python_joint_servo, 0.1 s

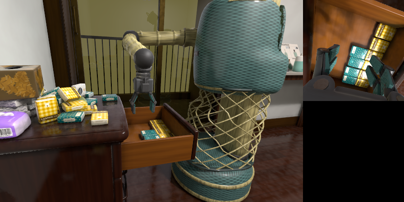R joints 87 4 76 105 -97 -76 3, 533 242 622, 0 1 -100, -99 -15 0, 79. Torso joints 453. Base. Camera 580 924 872, -12 -95 -29, -99 12 3
arm.servo_j([1.525, 0.073, 1.322, 1.827, -1.685, -1.334, 0.047])
arm.gripper.move(0.079)
torso.move(0.453)
base.move(0.000, 0.000, 0.000)

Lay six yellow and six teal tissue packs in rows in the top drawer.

arm.servo_j([1.574, 0.090, 1.373, 1.830, -1.620, -1.381, 0.010])
torso.move(0.454)
